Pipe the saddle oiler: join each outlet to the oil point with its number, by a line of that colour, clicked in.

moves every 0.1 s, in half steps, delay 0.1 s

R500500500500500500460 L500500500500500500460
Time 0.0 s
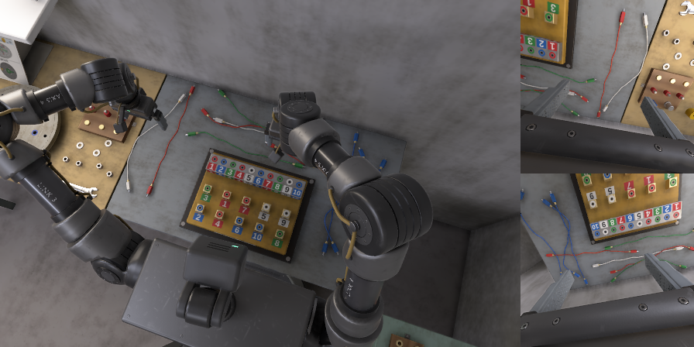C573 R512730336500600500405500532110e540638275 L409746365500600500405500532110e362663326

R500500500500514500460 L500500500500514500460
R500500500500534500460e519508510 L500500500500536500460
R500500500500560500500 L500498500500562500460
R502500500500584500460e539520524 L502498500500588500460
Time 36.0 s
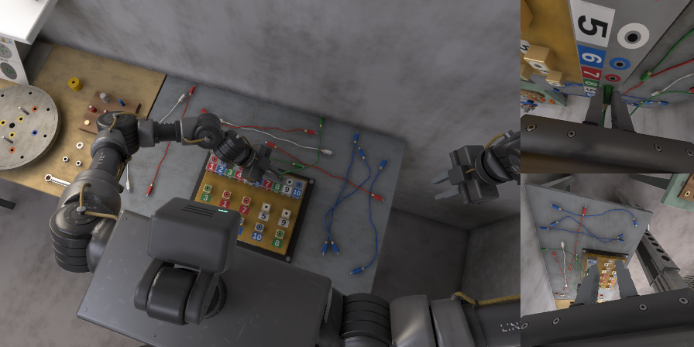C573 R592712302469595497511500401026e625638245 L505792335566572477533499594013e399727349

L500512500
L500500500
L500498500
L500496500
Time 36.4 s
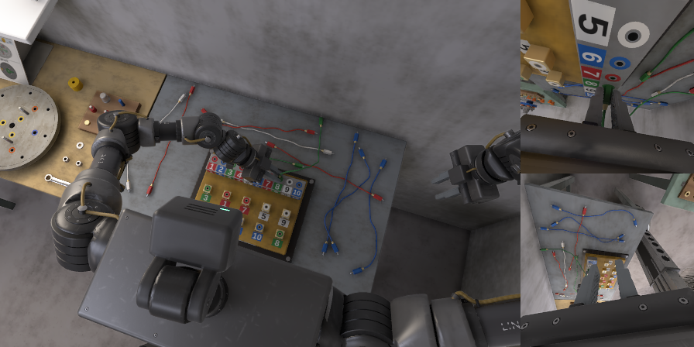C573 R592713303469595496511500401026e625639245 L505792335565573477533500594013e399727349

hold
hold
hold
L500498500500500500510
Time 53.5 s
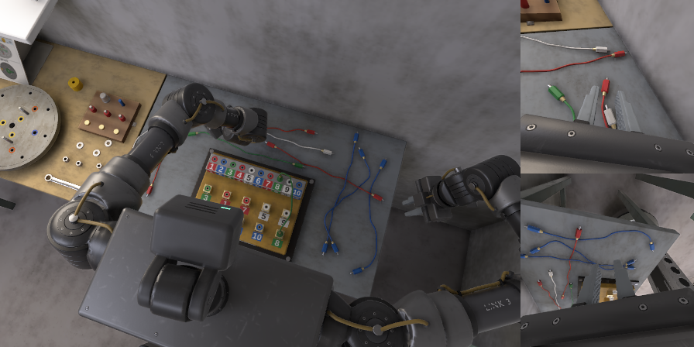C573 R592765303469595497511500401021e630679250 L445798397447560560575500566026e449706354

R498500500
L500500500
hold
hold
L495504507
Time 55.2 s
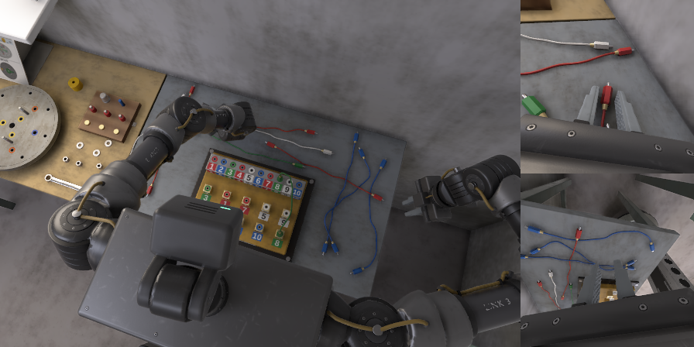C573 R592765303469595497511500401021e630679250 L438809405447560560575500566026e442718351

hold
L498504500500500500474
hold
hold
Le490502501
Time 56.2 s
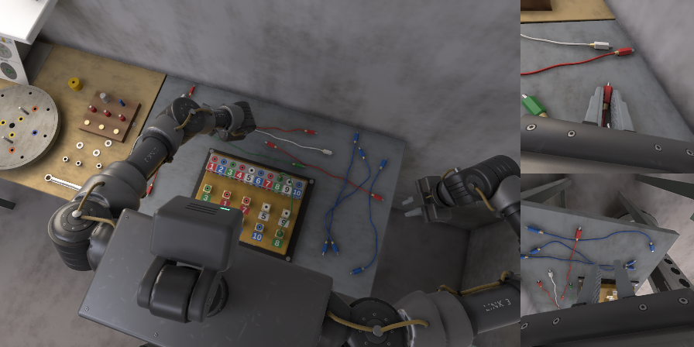C573 R592765303469595497511500401021e630679250 L438809405447559561575500566013e441718351

L500486500498500498500
L502468498
L507458491496498496500
L516458480489496491500
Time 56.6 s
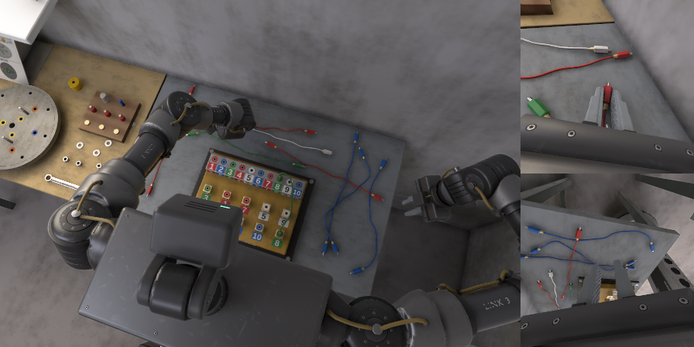C573 R592765303469595497511500401021e630679250 L439804404448561559575500566013e439713355

L527464469482496484500
L536472458478496478500e475452529
L541480451473494475500e483446526
L545482447471492473500e488442523
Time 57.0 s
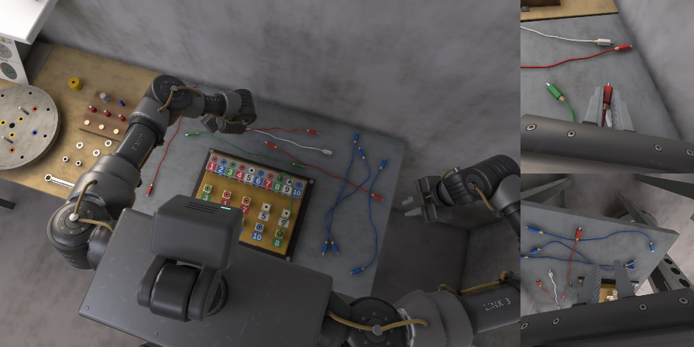C573 R592765303469595497511500401021e630680250 L445798396456576548573499568013e434703361

L546482445471492473500e482444522
L546484443471494473500e474454519
L548484442471494471500e474456517
L548484442471492471500e471464513
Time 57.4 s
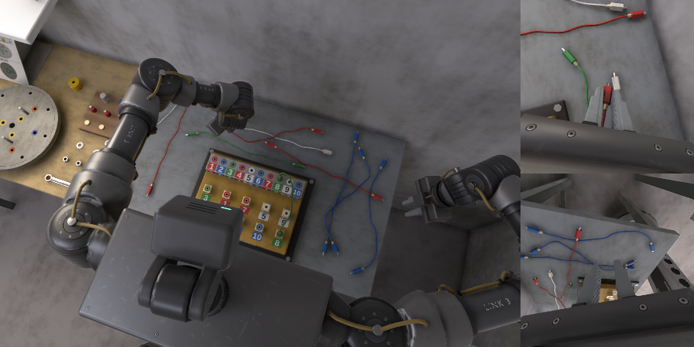C573 R592765303469595497511500401021e630680250 L455794385470591530570499572013e430693365

L550484438471492471500
L553482434471492471500
L557482433472492469500
L555482434472492469500
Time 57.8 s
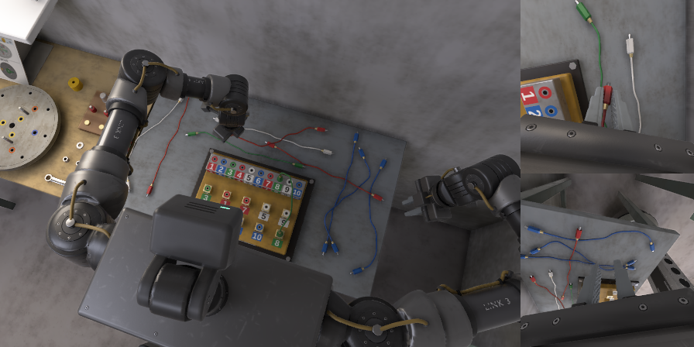C573 R592765303469595497511500401021e630679250 L467790370491599508565500576012e423690366

L557482431472492469500
L553482434474492469500
L552482438474492469500
L548482444474494469500
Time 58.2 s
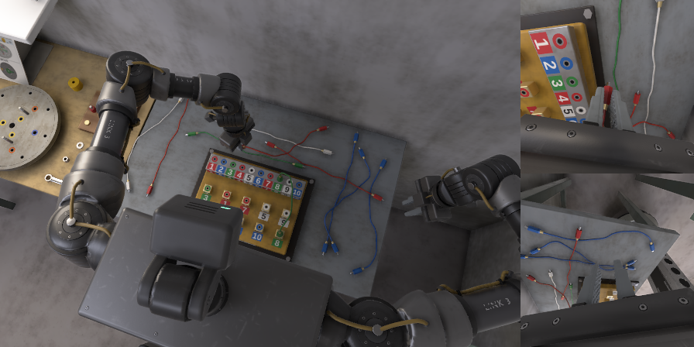C573 R592765303469595497511500401021e630680250 L477787359510599492561500579012e414693366

L545482449474496469500
L539482454476494466500
L537484456476494466500
L538486458478496468500
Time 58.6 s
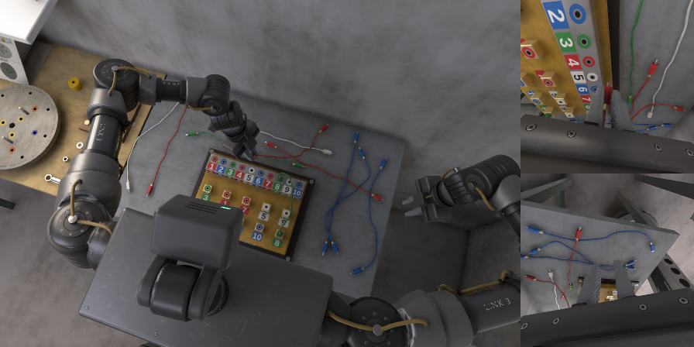C573 R592765303469595497511500401021e630680250 L487783348535590475558500582012e405698364

L538488458479496470500
L534500462483496476500
L533512468488498483500
L528522477
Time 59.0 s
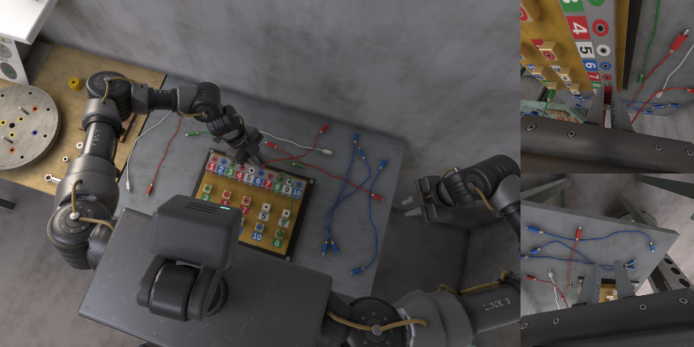C573 R592765303469595497511500401021e630679250 L493783341548581467556500583012e401706361

L524526481498500496500
L519524488
L511518493
hold
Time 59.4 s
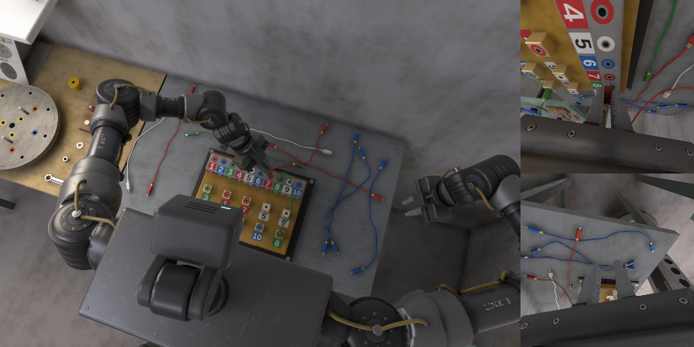C573 R592765303469595497511500401021e630679250 L497788338549580466556500583012e405710360

L500502498
hold
hold
hold
L500502500
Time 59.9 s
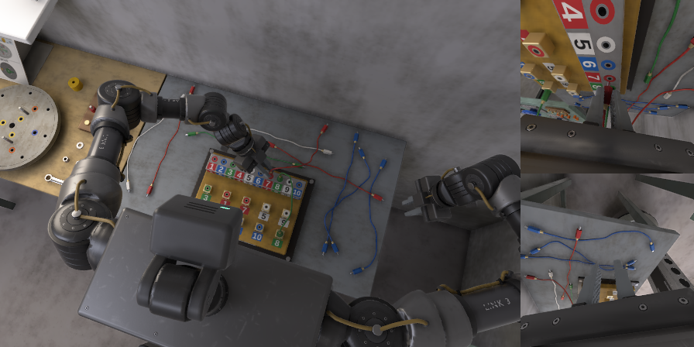C573 R592765303469595497511500401021e630679250 L497788338549580466556500583012e405710360

L498506500
L498510500
L500512500
L500514498
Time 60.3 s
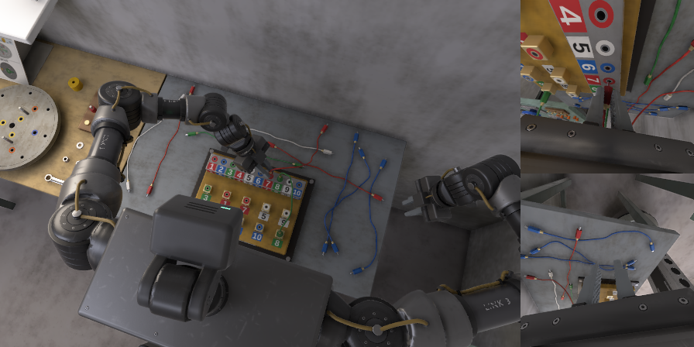C573 R592765303469595497511500401021e630679250 L497790338549580466556500583012e405711359

L500516498
hold
L500508498
hold
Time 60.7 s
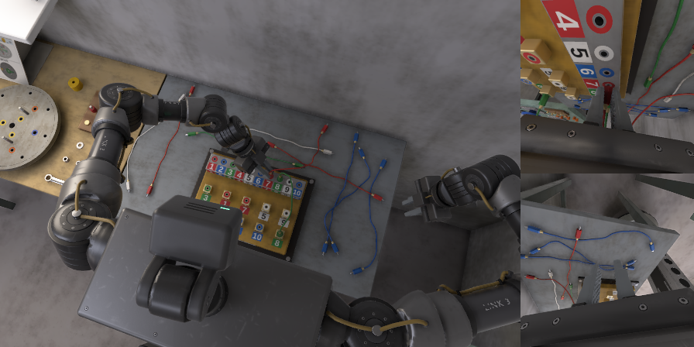C573 R592765303469595497511500401021e630679250 L497791338550580466556500583012e405712359

hold
L500512500
L500516500
L500520500
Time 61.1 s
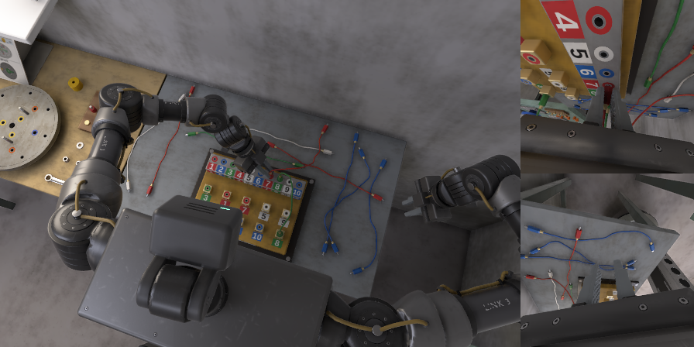C573 R592765303469595497511500401021e630680250 L497792338550580466556500583012e405713359

L500520500
L500520500
hold
L500520500502498504500
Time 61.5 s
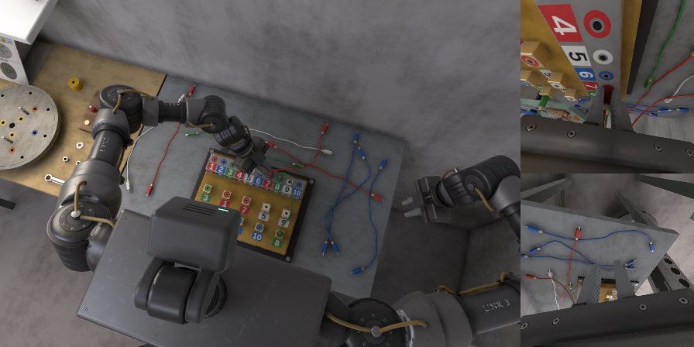C573 R592765303470595497511500401021e630679250 L497792338551579465557500583012e405713358

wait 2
L500508500
L500498500
L500496500
hold
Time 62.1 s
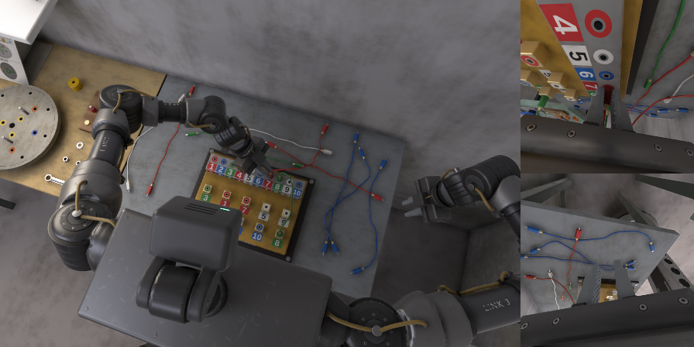C573 R592765303469595497510500401021e630680250 L497792338550580466556500583012e405713359

hold
hold
hold
L500498500500500500510
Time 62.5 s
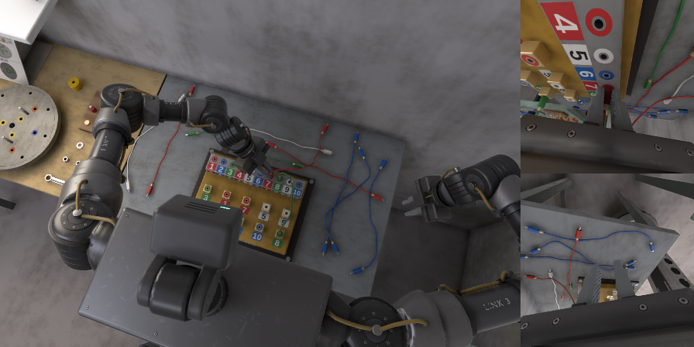C573 R592765303469595497510500401021e630679250 L497792338549580467556500583012e405713359

L500500500
hold
hold
hold
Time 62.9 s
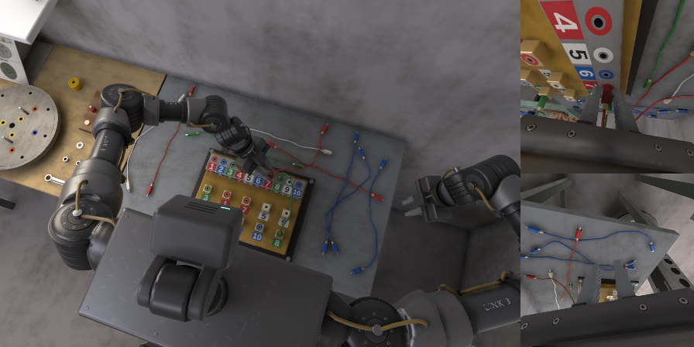C573 R592765303469595497511500401021e630679250 L497792338549580467556500583022e405713359

hold
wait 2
L496494502
L490484505
L483470510
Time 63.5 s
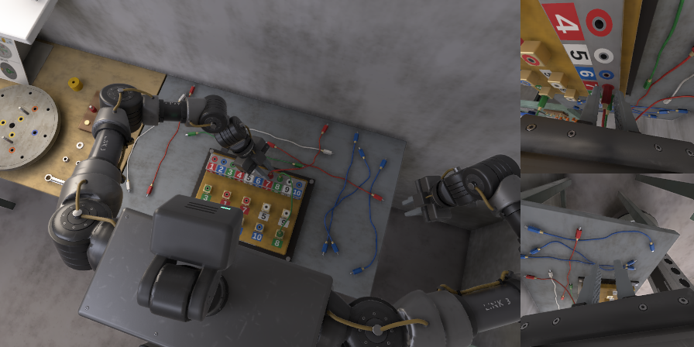C573 R592765303469595497511500401021e630679250 L496791339549580467556500583022e404712359

L479458514
L478454518500502502500
L484456520502506504500
L495468525507512509500e524452521
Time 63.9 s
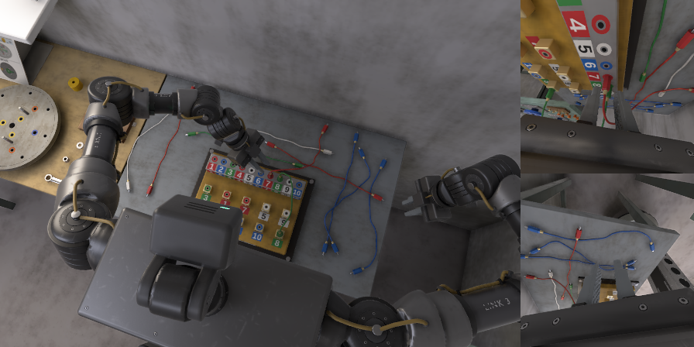C573 R592765303469595497511500401021e630679250 L492781343547582467558500582022e400705361

L509480529512518515500
L522492534516524518500
L528498535518528520500
L530500537518528520500
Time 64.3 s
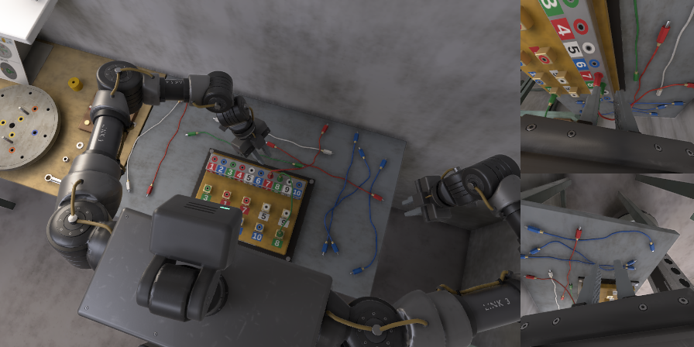C573 R592765303469595497511500401021e630680250 L496779350530590470571499570022e415696365

L528500535520528520500
L528500535522528520500
L530500537524528518500
L530500535526528515500
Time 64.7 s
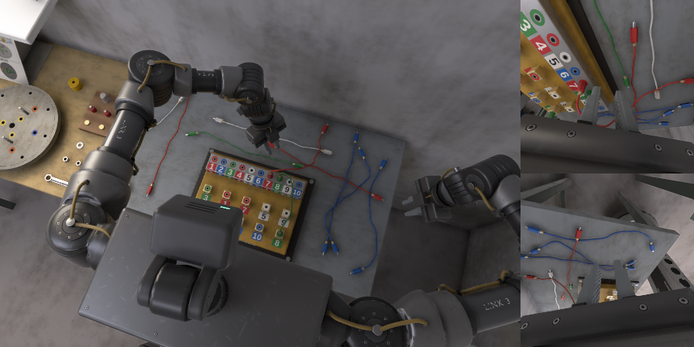C573 R592765303469595497511500401021e630679250 L501779357515596478583500556022e435688365

L530500535526528515500
L528502535526528513500
L530500537525528511500
L528500535527528511500
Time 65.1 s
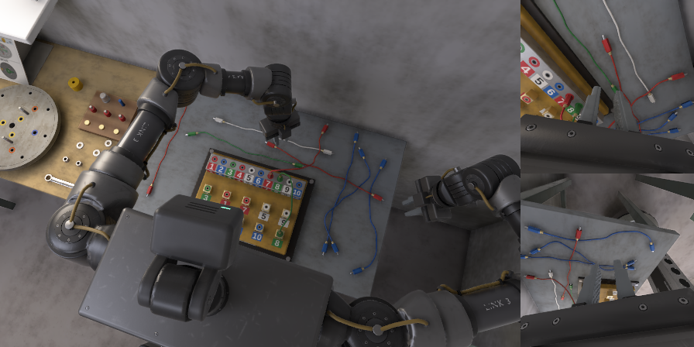C573 R592765303469595497511500401021e630680250 L508780364502600494592500538022e452683360

L532500535527528509500
L540504534529528507500
L552508533529528507500
L572516530529528505500
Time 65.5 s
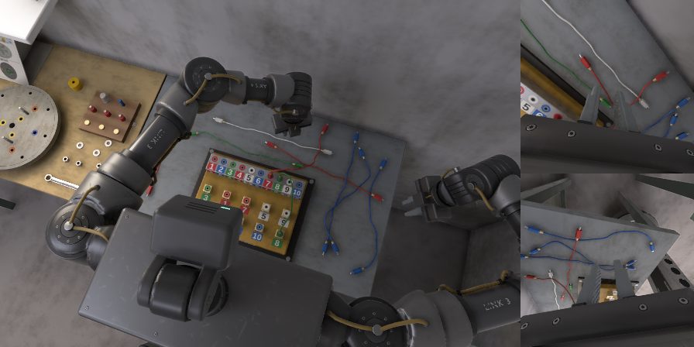C573 R592765303469595497511500401021e630680250 L516780371497599514598500519022e466682353

L584522529528526503500e583540429
L568520519524520501500e562544439
L545514511518514500500e542536457
L533512508514512498500e529528469
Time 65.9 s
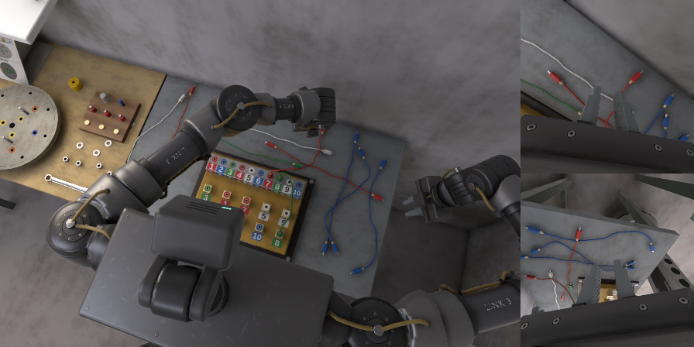C573 R593765303469595497511500401021e630679250 L530784376498595530600501504022e479689340

L543508507513512495500e521538470
L539508506512512497500e511554471
L525514505516514502500e496550482
L517520506524520501500
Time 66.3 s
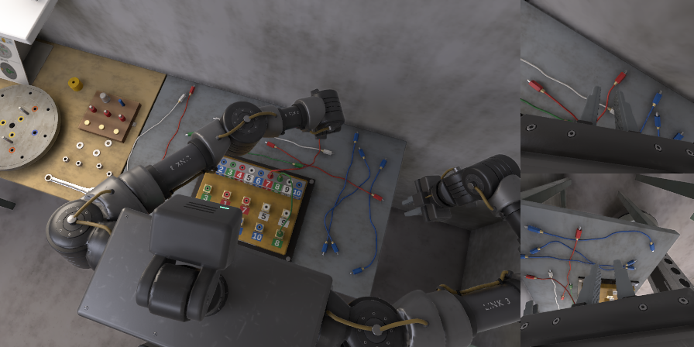C573 R592765303469595497511500401021e630679250 L537786377502592539600500495022e482698334

L519516504530526497500
L510510501530526495500
L504510498529526493500
L504512496529528491500
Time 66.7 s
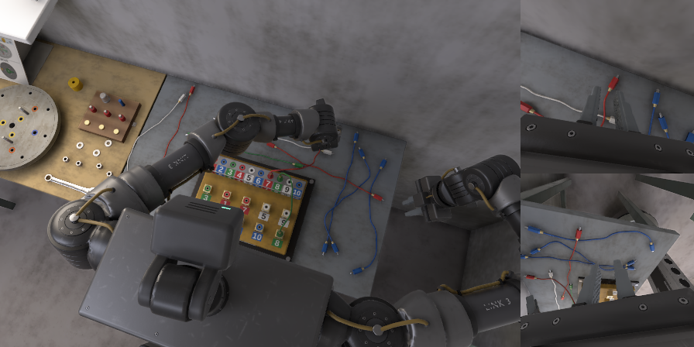C573 R592765303469595497511500401021e630680250 L540789378513582556597501476022e476701339

L504512496527528491500e457518529
L504512496527528491500e455522527
L504514496525526489500e458522523
L502518496523524487500e467520516
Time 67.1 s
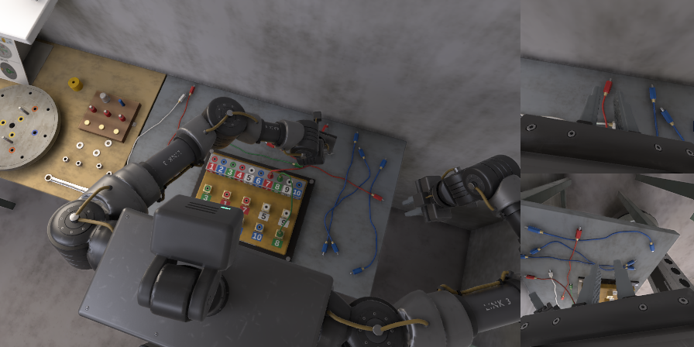C573 R592765303469595497511500401021e630680250 L541792377530568566591501458022e467706344

L502524498517518490500e477522507
L502530500511512493500e485528496
L502528502506506497500e491528491
L502522502e493522491
